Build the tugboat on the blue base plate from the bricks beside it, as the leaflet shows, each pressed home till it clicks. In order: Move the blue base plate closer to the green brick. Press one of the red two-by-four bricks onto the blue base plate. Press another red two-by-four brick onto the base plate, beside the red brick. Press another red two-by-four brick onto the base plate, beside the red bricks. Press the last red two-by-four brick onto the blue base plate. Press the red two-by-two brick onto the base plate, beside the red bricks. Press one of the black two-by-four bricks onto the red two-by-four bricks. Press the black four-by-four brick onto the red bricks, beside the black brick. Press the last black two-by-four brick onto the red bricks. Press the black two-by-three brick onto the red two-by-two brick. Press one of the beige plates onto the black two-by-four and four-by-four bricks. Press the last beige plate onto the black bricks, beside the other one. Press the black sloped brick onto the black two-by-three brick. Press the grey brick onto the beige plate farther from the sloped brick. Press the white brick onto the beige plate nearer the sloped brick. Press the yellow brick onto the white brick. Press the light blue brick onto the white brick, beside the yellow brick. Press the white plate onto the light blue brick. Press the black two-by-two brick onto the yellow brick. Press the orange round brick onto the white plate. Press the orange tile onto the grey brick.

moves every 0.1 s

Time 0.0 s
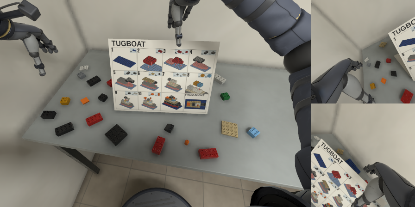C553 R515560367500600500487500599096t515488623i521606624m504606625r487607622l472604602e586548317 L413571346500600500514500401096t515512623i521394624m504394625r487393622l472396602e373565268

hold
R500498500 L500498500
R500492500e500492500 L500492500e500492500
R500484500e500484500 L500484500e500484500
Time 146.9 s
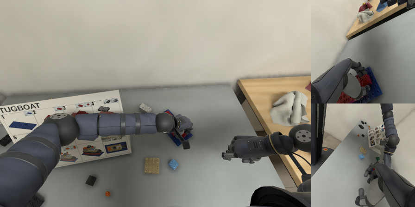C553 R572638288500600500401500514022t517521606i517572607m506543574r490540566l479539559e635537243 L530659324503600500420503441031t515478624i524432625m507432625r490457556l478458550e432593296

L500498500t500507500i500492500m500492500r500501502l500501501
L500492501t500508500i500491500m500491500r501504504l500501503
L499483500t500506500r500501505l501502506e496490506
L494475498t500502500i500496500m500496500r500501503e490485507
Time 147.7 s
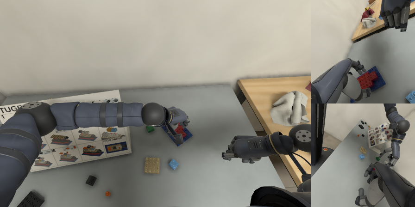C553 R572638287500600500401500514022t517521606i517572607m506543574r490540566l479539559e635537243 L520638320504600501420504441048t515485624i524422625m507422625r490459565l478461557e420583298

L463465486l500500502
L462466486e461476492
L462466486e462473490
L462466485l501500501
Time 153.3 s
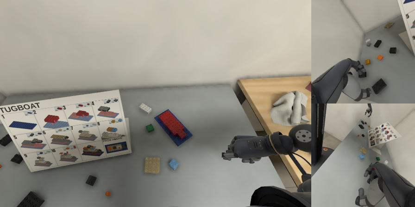C553 R572638288500600500401500514022t517521606i517572607m506543574r490540566l479539559e636537243 L328635248499600502558503419048t515485624i524422625m507421625r490460566l479461559e391573165

L500547500500490501500e492495505
L500542500500491500500
L500536500500492500500
L500529500500495501500
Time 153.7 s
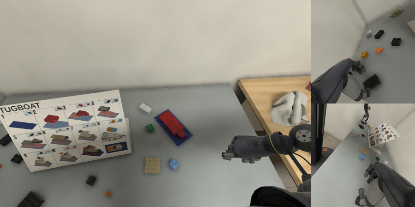C553 R572637288500600500401500514022t517521606i517572607m506543574r490540566l479539559e636537243 L328652248498600502568503427048t515485624i524422625m507421625r490460566l479461559e389575168

L500524500
L500518500
L500512500
L501506500
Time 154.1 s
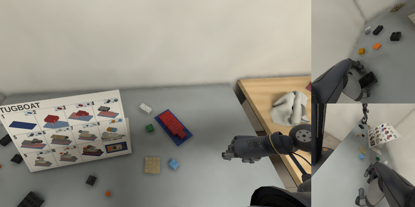C553 R572637288500600500401500514022t517521606i517572607m506543574r490540566l479539559e636537243 L328659248498600502568503427048t515485624i524422625m507421625r490460566l479461559e389579170

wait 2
L500500500
Lt500496500i500504500m500503500
L500501499500499500500t500495500m500504500
L501501499500498499500i500504500
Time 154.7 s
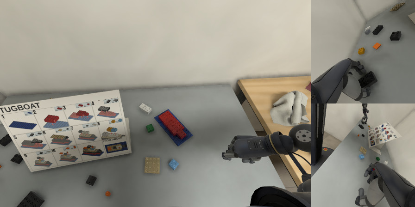C553 R572637288500600500401500514022t517521606i517572607m506543574r490540566l479539559e636537243 L329660248498600502569503428043t515482624i524424625m507424625r490460566l479461559e389580170

Lt500496500i500504500m500504500
Lt500496500m500504500
Li500503500m500504500
Lt500496500i500503500m500504500
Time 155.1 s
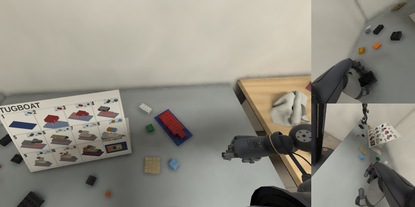C553 R572637288500600500401500514022t517521606i517572607m506543574r490540566l479539559e636537243 L329660248498600502570503428034t515478624i524429625m507429625r490460566l479461559e390580170

Lt500496500i500503500m500504500
Lt500496500i500503500m500504500
Lt500499500i500503500m500501500
Lt500501500i500503500m500499500
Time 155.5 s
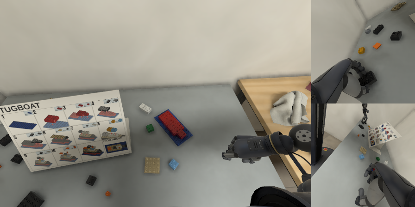C553 R572637288500600500401500514022t517521606i517572607m506543574r490540566l479539559e636537243 L329660248498600502570503428030t515476625i524432625m507431625r490460566l479461559e390580170

Lt500494499i499501500m500502499
Lt502482496i499505499m499508498r500500498l500500498
Lt503471491i498510497m499513496r500500497
Lt503471490i498513496m499514495l501500497
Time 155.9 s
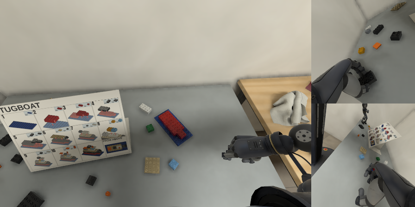C553 R572637288500600500401500514022t517521606i517572607m506543574r490540566l479539559e636537243 L329660248498600502570503428026t515473624i524432625m506432625r490460564l479461558e390580170

Lt503471490i498515496m500515495r500500497
L500499500r500500497l501499498
L500492500t502472490l500500498e503500498
L500483500r500500497l500500498
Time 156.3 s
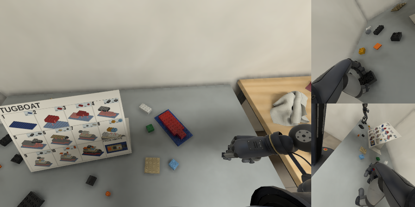C553 R572638288500600500401500514022t517521606i517572607m506543574r490540566l479539559e636537243 L329658248498600502570503429026t515473624i523433625m507432625r490460561l479460555e390581170

L500473500
L500464500m499515494r500499497l500499498e496475492
L501456501500501500500e494465491
L501450501e497467491
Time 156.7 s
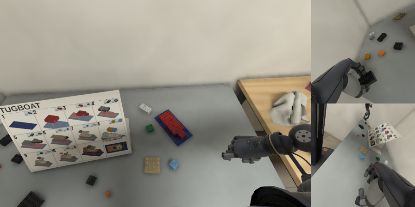C553 R572638288500600500401500514022t517521606i517572607m506543574r490540566l479539559e636537243 L329641248498600502569503428026t515473624i523433625m507432625r490459558l479459553e389570166

L500447500t503471489r499499498l500499498e501475492
L500447500e503480493
L501447500500501500500e503481494
L501447501r500498499e502485496
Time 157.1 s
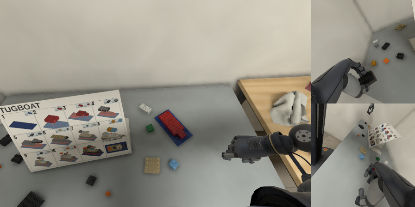C553 R572638288500600500401500514022t517521606i517572607m506543574r490540566l479539559e636537243 L329617248498600502569503427026t515473624i524432625m507432625r490458556l478459551e390560163

L503448503e501486497
L507448506500501499500e499486499
L513450511e496487502
L518454516500501500500e494489504
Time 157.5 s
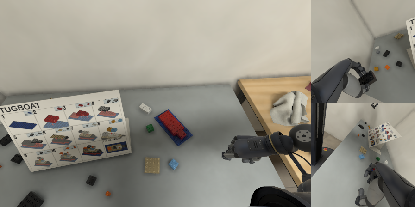C553 R572637288500600500401500514022t517521606i517572607m506543574r490540566l479539559e636537243 L333594252498600502568503427026t515473624i524432625m507432625r490457556l478459551e390554163

L524460522500501500500e491490507
L530467526e488490510
L535476530500501499500e485492513
L538484533e483495516
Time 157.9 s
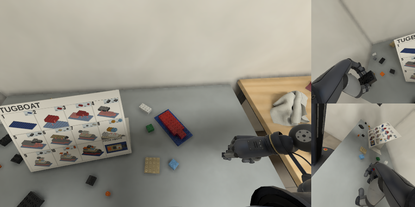C553 R572638288500600500401500514022t517521606i517572607m506543574r490540566l479539559e636537243 L347581263498600503567503426026t515473624i524432625m507432625r490457556l478459551e385550167

L539491534500501500500e480494522
L540496534e478495526
L541498535500501500500
L541500535500502499500
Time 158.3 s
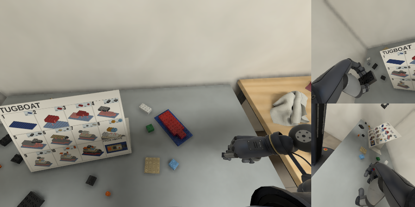C553 R572638288500600500401500514022t517521606i517572607m506543574r490540566l479539559e636537243 L366579279498600502566503425026t515473624i524432625m507432625r490457556l478459551e375548178

L541500535
L540500535
L540500535500501500500
L541500534
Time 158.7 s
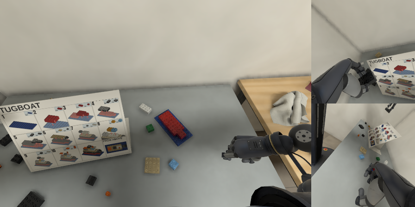C553 R572638288500600500401500514022t517521606i517572607m506543574r490540566l479539559e636537243 L384579294498600502565503424026t515473624i524432625m507432625r490457556l478459551e364547200

L543500533500501500500
L544500532
Re500500500 L544501530500501499500e498504570
L544500529e505502569
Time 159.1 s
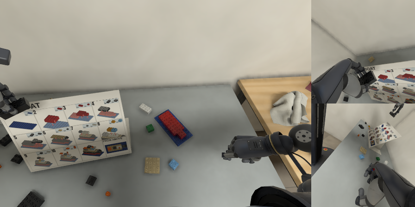C553 R572638288501600500401500514022t517521606i517572607m506543574r490540566l479539559e636537243 L403579308499600503564502423026t515473624i524432625m507432625r490457556l478459551e360549231

L546499528501502500500e513500569
L544500525e516500562
L527500515
Lt502472490i499514496
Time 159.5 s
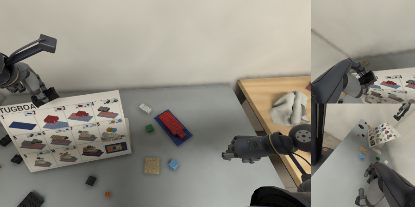C553 R571638287500600500401500514022t517521606i517572607m506543574r490540566l479539559e635537243 L418579317499600503563503422026t515473624i524432625m507432625r490457556l478459551e365549255

L500500499
hold
L503500501
L521500511e512494525
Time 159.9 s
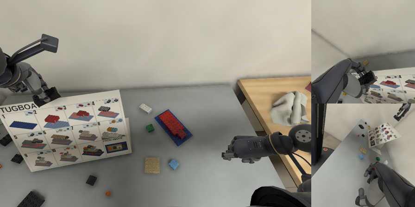C553 R572638288500600500401500514022t517521606i517572607m506543574r490540566l479539559e636537244 L419579318499600503563503422026t515473624i525433625m507432625r490457556l478459551e366549257

L540500520500501500500e524483545
L549499522e530474549
L551499520500501500500e535467545
L550499518500501500500e539465540
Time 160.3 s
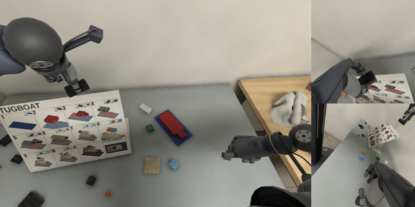C553 R572638287500600500401500514022t517521606i517572607m506543574r490540566l479539559e635537243 L441579327499600503562503421026t515473624i525433625m507432625r490457556l478459551e378539277

L550500517500501500500e541465535
L550500517e546463530
L550499517500501500500e548470527
L551499517e547485526
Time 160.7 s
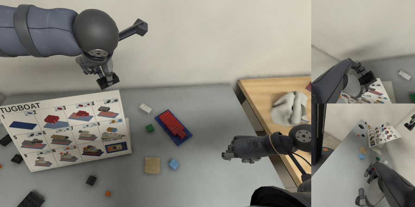C553 R572638288500600500401500514022t517521606i517572607m506543574r490540566l479539559e635537243 L463579334498600503561503421026t515473624i525433625m507432625r490457556l478459551e399524291

L551500517501501499500e547495524
L550502517501501499500e547500521
L550504516e547503519
L549509516500501499500e547506516
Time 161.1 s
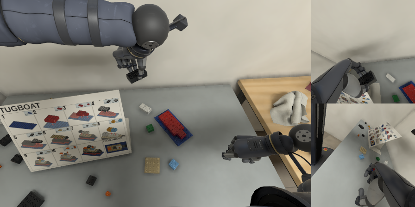C553 R572638288500600500401500514022t517521606i517572607m506543574r490540566l479539559e636537243 L486580342499600503560503420026t515473624i525433625m507432625r490457556l478459551e421523301

L548514516
L544523515501502500500
L539531513e537534512
L531539511e530547511
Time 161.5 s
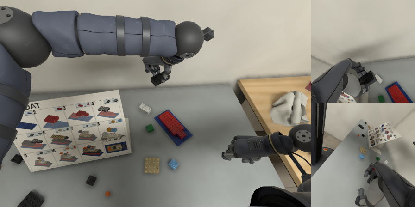C553 R572638288500600500401500514022t517521606i517572607m506543574r490540566l479539559e635537243 L504592348499600503558503419026t515473624i525433625m507432625r490457556l478459551e440532307

L523546509501501499500e522548507
L515550506e514550504
L509552503e509556500
L504554501e505553497
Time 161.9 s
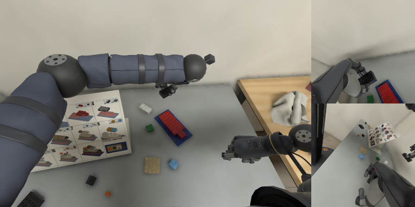C553 R572638288500600500401500514022t517521606i517572607m506543574r490540566l479539559e635537243 L511614351499600503558503419026t515473624i525433625m507432625r490457556l478459551e448554308

L500554500501501500500e502548494
L499552500e500548490
L499549500500501499500t504472490m498516493e501546488
L499543499e503538488
